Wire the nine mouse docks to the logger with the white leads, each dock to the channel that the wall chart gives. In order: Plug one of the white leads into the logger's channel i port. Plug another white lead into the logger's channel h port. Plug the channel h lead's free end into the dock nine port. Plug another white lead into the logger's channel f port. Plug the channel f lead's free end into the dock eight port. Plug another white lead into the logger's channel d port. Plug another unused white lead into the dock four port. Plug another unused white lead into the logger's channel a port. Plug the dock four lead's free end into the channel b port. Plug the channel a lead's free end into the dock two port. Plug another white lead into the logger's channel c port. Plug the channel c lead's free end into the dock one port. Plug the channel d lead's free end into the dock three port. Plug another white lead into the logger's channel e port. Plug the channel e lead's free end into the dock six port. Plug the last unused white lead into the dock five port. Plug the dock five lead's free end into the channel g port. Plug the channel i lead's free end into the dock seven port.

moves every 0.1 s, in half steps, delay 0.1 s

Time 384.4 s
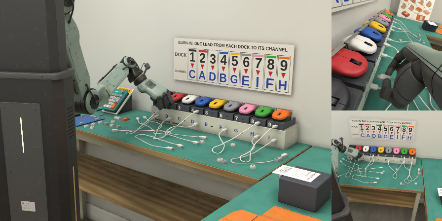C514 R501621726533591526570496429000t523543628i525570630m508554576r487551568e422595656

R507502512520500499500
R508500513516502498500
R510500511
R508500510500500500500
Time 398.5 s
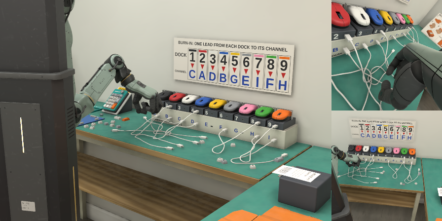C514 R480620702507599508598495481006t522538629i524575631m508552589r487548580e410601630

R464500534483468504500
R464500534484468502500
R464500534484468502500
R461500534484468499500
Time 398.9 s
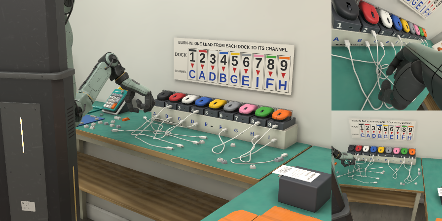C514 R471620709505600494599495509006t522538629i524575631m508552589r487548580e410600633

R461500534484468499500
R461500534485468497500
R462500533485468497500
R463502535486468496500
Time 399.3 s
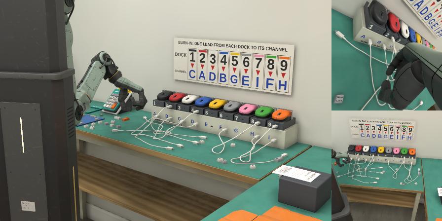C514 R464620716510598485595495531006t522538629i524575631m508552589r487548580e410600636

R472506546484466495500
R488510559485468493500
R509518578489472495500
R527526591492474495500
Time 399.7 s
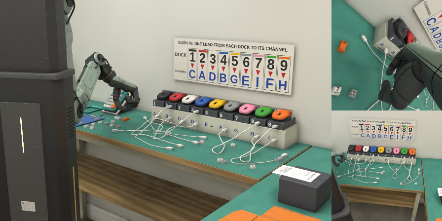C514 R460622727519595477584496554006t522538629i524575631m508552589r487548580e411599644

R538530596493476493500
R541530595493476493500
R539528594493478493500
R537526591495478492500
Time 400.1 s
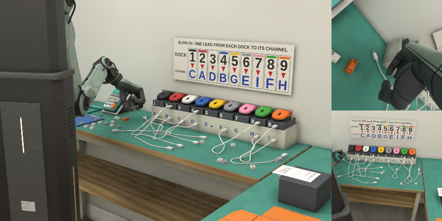C514 R468628748528592473573498569006t522538629i524575631m508552589r487548580e415594660

R531522573497482493500
R524516551499486494500
R513508528
hold
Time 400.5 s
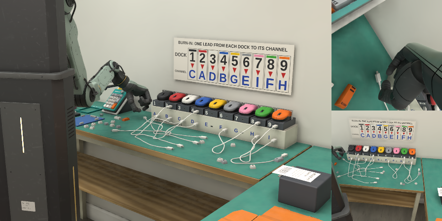C514 R474632762536589473564498577006t522538629i524575631m508552589r487548580e418590669

hold
hold
R509520497t500498500i500502500
R515540495t500494500i499505500
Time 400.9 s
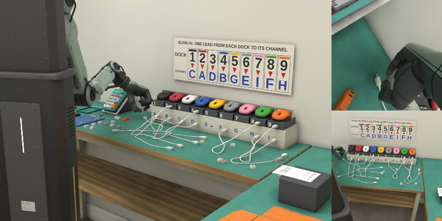C514 R474633762536590474564496577006t522538629i524575631m508552589r487548580e418590668

R512542496i499505500
R504532498
R493518493
R483504489
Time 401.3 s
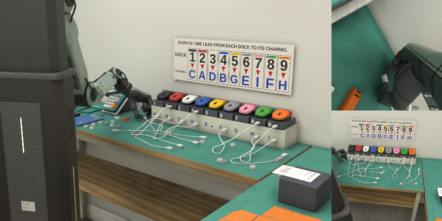C514 R476641761536590474564497577014t522533629i523580631m508552589r487548580e418591667

R473502483502502501500
R466502478502504504500
R463502473505506508500
R465502470508508510500
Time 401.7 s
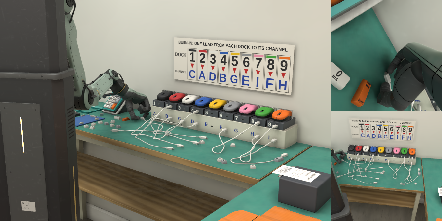C514 R470641758534591475565496576015t522533629i523580631m508552589r487548580e415593661

R467500469511508512500
R474500471514508516500i500500499
R480500475515506517500
R489498483515504517500
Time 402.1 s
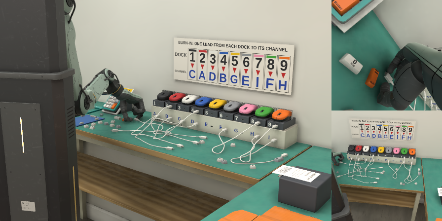C514 R463641752523596483570496571015t522533629i523580630m508552589r487548580e413597652

R499492494516504520500
R506486502517504521500i500500501
R508486503515504517500
R507492497514506516500
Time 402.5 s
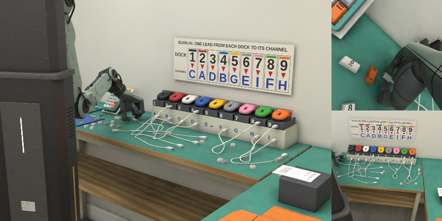C514 R463639751509599495572497569015t522533629i523580630m508552589r487548580e415598648

R508496491515506517500
R509496489520506520500
R511494490523508520500
R511494490523508520500
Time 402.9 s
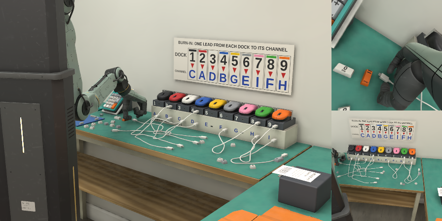C514 R464638750493599510576498564015t522533629i523580631m508552589r487548580e415599643

R508496491522508521500
R508496491521508519500
R507498493517506514500
R506498494512504510500
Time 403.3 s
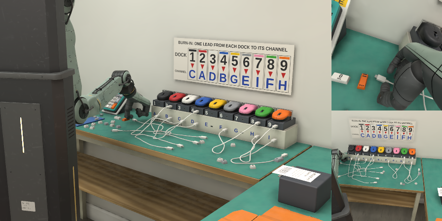C514 R465637749481595526580500560015t522533629i523580631m508552589r487548580e415600638

R502500497506502506500
hold
hold
R496510509t500502500i500498500
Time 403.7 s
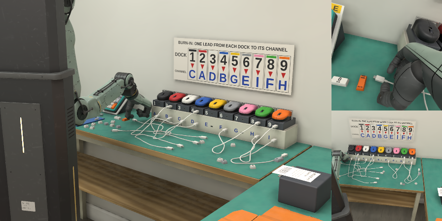C514 R465637749479593529580500559015t522533629i523580631m508552589r487548580e414600637

R495522518t500505500i500495500
R496524514i501495500
R497522505i501496500
hold
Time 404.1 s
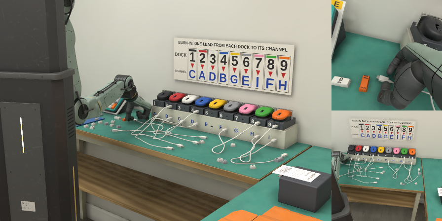C514 R465641751479593528580500560009t522537629i524576631m508552589r487548580e415600638

R500504500t500501500
Rt500501499i500495498m500500499r500500499
Rt501507496i501490495m500500496r500500496
R500500500t501512494i502485493
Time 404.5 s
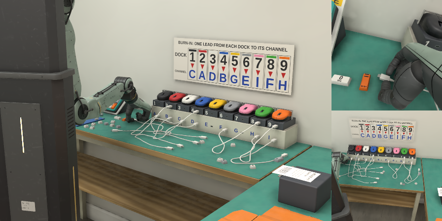C514 R464642751479593529580500559005t522538628i524573630m508552589r487548579e415600638

Rt502517492i503483491m500500496r500500496
Rt501512495i502488494m500500496r500500497
R500498500t501509497i501491496r500500497
Rt500506498i497494497m501500496r500500497
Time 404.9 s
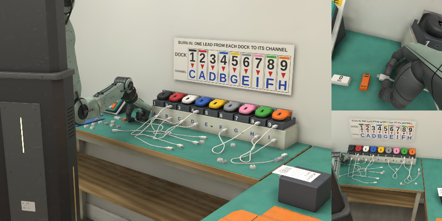C514 R464642751479593529580500559000t522541627i527569629m508552583r487548574e415600638

Rm501500496r500501497
R500498500i501493496r500501497
R500490500t502509496i502491496m500500496r500501497
R500478500500502500500
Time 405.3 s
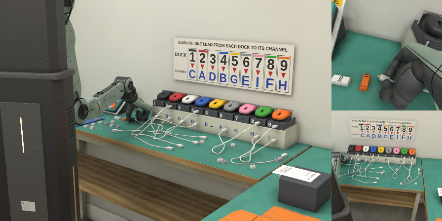C514 R465641751479593529580500559001t522541628i525569630m509552578r487549570e415600638

R500460500500506500500m500501498r500501498
R500444500500510500500
R501426498500518500500t501510496i501490495m500502499r500502499
R503420495500526500500t502512495i502488494
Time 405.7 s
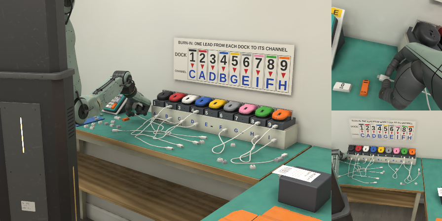C514 R465631751481593530584500554001t522541628i525569630m509553576r487550568e415599639

R510440492501530498500t502514493i502486492
R517468489501534498500t503516492i503484491
R520490484498536499500t503518490i504483489
R523498484498536499500t503520489i504481488
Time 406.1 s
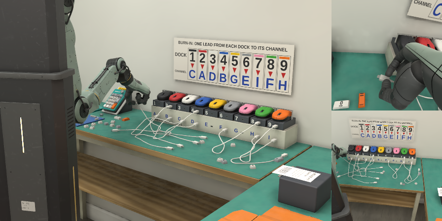C514 R468620749489593535595499533002t522541628i524569631m509554575r487552568e415599641

R521500485498534499500
R520500484498534499500
R519500486499534497500
R518500488499534497500
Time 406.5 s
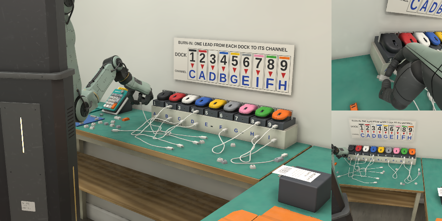C514 R473620745501593536600498503002t522541628i525568631m509554575r487552568e414599644

R518500488498536499500
R516502486498536499500
R515502488498534499500
R515500488498534499500
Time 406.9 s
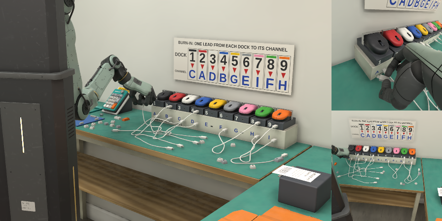C514 R477620743510593535598497479002t522541628i525568631m509554575r487552568e415597649

R517500489498534499500
R515500491498534499500
R515500491498536499500
R517500489498536499500
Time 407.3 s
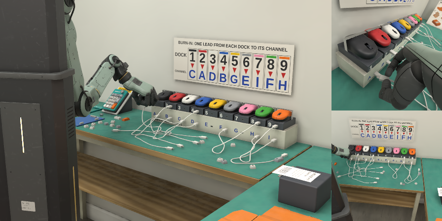C514 R481620740519593530589496454002t522541628i525568631m509554575r487552568e417595656

R517500489498534499500
R515500488498532499500
R513500492500526500500t503519490i503482488r499500499
R509500494500520500500t503515493i503485491
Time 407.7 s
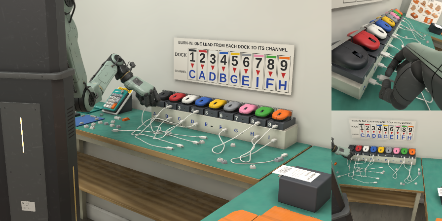C514 R485621737528593524573496432002t522541628i525568631m509554575r487552568e419593662

R505500496i502486491
R501500498497502501500t502510495i502490494m500500499r500501499
Rt501509496i502491495
R499500502500500500500
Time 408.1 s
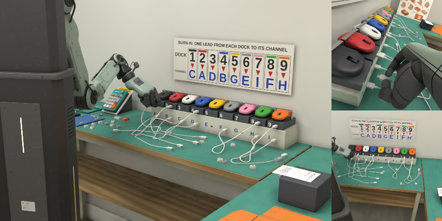C514 R486621736529593522570495429002t523541629i524568631m509554575r486552566e420592664

Rm500500501r500499501
hold
R502498501
R511498509502494501500
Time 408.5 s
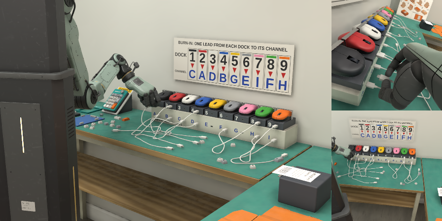C514 R486621737529593522570495429002t523541629i525568631m509554576r486552567e420592664

R517498518503490499500
R515498517503494499500
R511500512
R508500510
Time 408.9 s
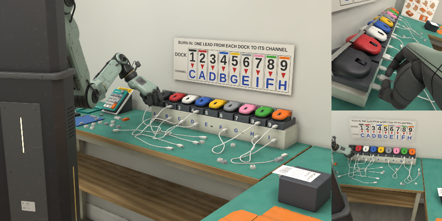C514 R489620740527593524573496432002t523541629i525568631m509554576r486551567e421591665

R506500509
R506498506
R506500506
R504500505t502511495i502489493
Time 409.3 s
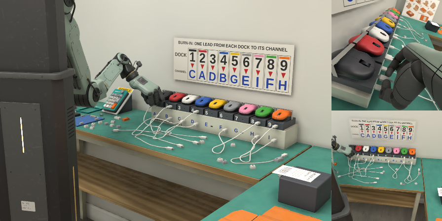C514 R490620742527593524573496432002t522541628i525568631m509554576r486551567e422590667

Rt503513494i503487492
Rt503515493i503485491
Rt503517491i503483489
Rt503518490i501481487
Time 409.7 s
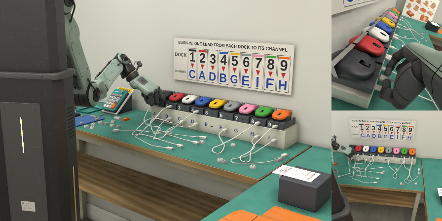C514 R490620742528593525573496432001t521541628i526569631m509554576r486551567e422590667

Rt504519490
hold
R501502503503502499500
R501502506507508497500
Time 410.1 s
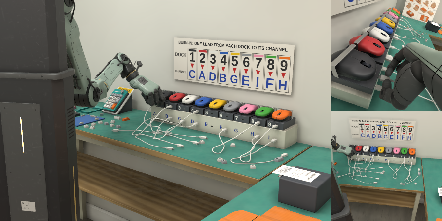C514 R490620742528592526572497431002t521541628i525569631m509554576r486551567e422590667

R503502509507510497500
R505502510504506498500
R507502512
R508502513
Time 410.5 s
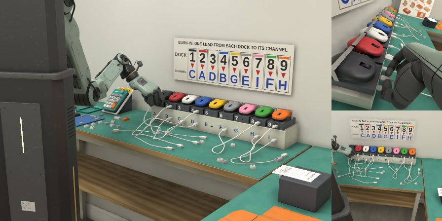C514 R491621743531591527569498428001t521541628i525569631m509554576r486551567e422590667

R508500513
hold
hold
R503502509500500500500t506519490
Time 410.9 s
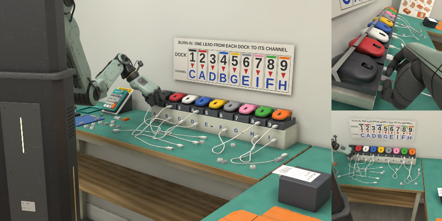C514 R491620743531591527569498427001t520541628i525569631m509554576r486551567e422589668

R503502507t503509496i501490495
R499502504t500499500i500499500
R499502502i500501500
R497502501t500499500
R497500498t500499500i500501500
